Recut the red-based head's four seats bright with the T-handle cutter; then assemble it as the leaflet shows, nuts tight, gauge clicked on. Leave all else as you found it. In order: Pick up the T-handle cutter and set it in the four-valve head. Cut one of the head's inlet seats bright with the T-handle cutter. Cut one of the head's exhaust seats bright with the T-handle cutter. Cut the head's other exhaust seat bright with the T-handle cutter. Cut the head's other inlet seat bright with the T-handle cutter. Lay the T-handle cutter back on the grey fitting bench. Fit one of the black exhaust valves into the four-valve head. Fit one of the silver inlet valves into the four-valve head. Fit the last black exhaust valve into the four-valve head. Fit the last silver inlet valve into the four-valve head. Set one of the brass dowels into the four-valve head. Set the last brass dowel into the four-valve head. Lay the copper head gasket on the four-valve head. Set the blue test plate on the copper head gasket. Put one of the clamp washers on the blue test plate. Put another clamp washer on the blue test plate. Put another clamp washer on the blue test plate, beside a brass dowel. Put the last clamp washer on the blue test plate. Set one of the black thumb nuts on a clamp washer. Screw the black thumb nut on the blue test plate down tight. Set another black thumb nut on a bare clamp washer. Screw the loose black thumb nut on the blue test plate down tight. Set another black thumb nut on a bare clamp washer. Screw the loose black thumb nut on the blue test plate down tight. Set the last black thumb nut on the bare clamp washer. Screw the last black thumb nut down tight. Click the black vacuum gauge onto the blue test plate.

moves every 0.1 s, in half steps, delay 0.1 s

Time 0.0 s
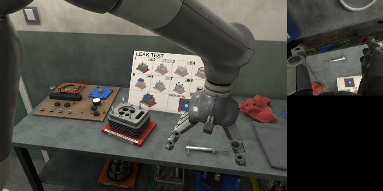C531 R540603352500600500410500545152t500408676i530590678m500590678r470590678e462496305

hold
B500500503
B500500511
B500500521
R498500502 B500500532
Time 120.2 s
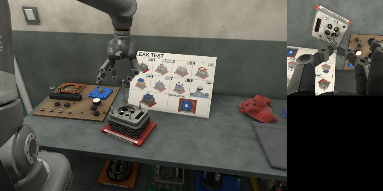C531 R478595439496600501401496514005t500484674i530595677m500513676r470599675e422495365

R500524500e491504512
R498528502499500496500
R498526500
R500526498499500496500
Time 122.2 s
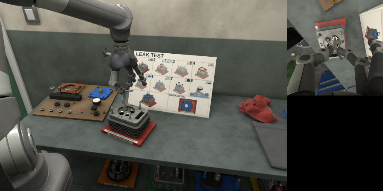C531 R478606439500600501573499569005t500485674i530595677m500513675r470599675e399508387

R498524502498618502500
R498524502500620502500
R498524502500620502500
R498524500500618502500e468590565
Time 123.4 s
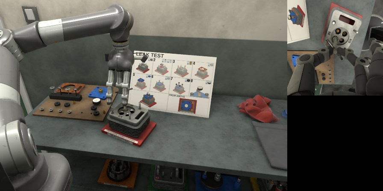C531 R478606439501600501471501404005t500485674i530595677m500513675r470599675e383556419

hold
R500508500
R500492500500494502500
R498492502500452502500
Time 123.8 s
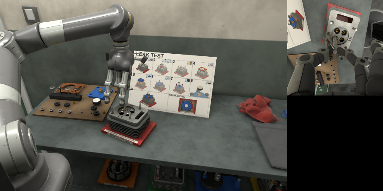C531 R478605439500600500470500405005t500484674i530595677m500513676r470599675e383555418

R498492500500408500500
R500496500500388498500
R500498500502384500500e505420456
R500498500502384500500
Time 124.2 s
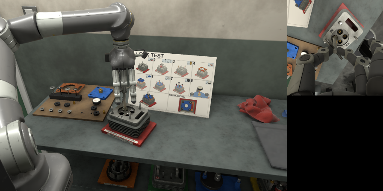C531 R478605439500600500537500407005t500484674i530595677m500513676r470599675e384538410

R500496500500384500500
R498496502500384498500
R500498502502384500500e530426445
R500498500502384500500
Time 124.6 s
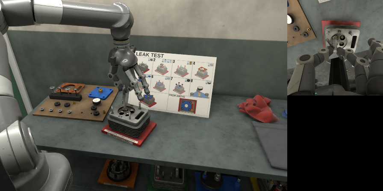C531 R478604439500600499592500460005t500484674i530595677m500513676r470599675e387524401

R500498500500384500500
R498498500500384500500
R498498500500386500500e550450447
R500498500500386500500
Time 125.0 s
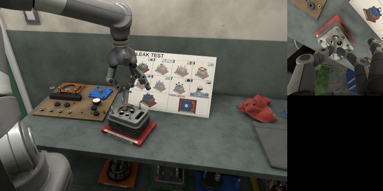C531 R478604439500600500583500556005t500484674i530595677m500513676r470599675e400507386

R498498500500384500500
R498498500500384500500e547470459
R500500500500386500500
R500500500500388500500
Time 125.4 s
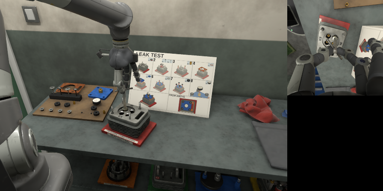C531 R478604439501600500508500600005t500484674i530595677m500513676r470599675e411500376

R500498500500390502500e531488478
R500498500498392500500
R498500500498394500500
R500500500500396500500
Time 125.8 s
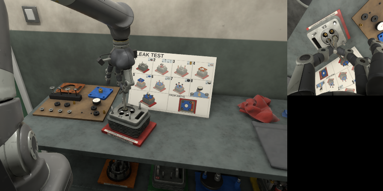C531 R478604440500600500431500572005t500484674i530595677m500513676r470599675e417497371

R500500500500396500500
R500506500500420500500
R500516500500462500500
R500520500500516500500e490506516
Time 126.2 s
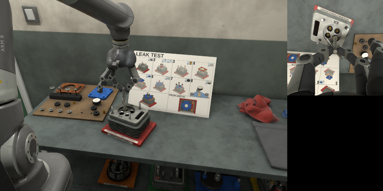C531 R478605440500600500401500515005t500484674i530595677m500513676r470599675e421497369

R498520500500568500500
R498524502498598500500
R498524500498608500500
R498524500498610502500e471516531
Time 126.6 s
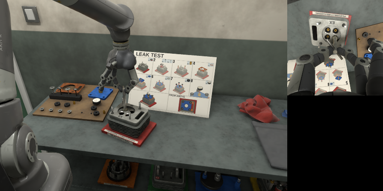C531 R478606439500600501421500561005t500485674i530595677m500513675r470599675e417497372

R498524500498612502500e466520538
R498524502498616502500e461522539
R498524502498618500500e456526542
R498524500498618500500e453530547
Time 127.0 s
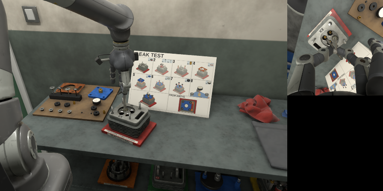C531 R478606439500600501493499600005t500485674i530595677m500513675r470599675e409501378

R498524500500620502500e448536553
R498524502500620502500e447544558
R498524502498620502500e447554560
R498524502498622502500e446560562
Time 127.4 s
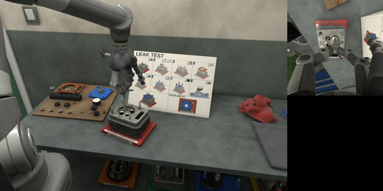C531 R478606439500600501572499569005t500485674i530595677m500513675r470599675e399509388

R498524500498620500500e448568565
R498524502500620500500e450574565
R498524502500620502500e457580567
R498524500500620502500e464586564
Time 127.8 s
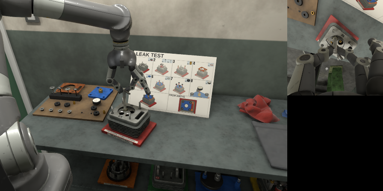C531 R478606439501600501599499487005t500485674i530595677m500513675r470599675e388523400

R500524502500620502500e469590561
R498524502500620502500e476592558
R500524502500620502500e482594556
R500524500500622502500e489596551
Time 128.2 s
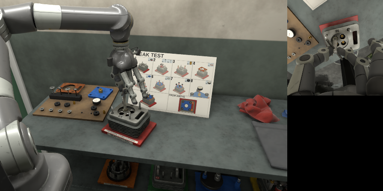C531 R478606439501600501562500421005t500485674i530595677m500513675r470599675e384536409

R498524500500620502500e495596546
R498524502500612502500e500592541
R500524502500572502500
hold
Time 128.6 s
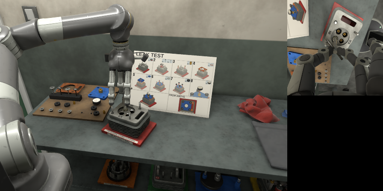C531 R478606439501600501474501404005t500485674i530595677m500513675r470599675e383555419

hold
hold
R498506500
R498492500498496500500
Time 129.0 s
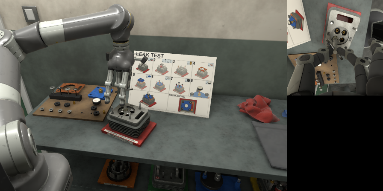C531 R478605439500600501470501405005t500485674i530595677m500513675r470599675e383555418

R498492502500454500500
R498492502502408500500
R500494500502388500500
R500496500500384500500e505420454
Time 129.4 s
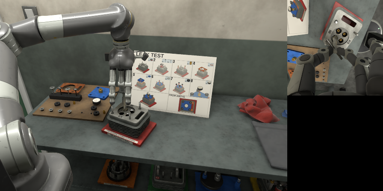C531 R478605439499600500516500401005t500484674i530595677m500513676r470599675e384541412

R500498502500384498500
R500498502502384498500
R500498500502384500500
R500496500500384500500e532426445
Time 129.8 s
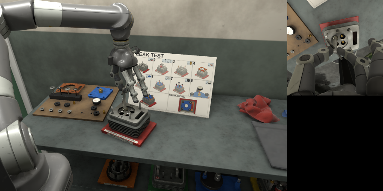C531 R478605439500600500587500450005t500484674i530595677m500513676r470599675e388523401

R498496502500384500500
R498498500500384500500
R498498500502386500500e549442443
R500498500500386500500
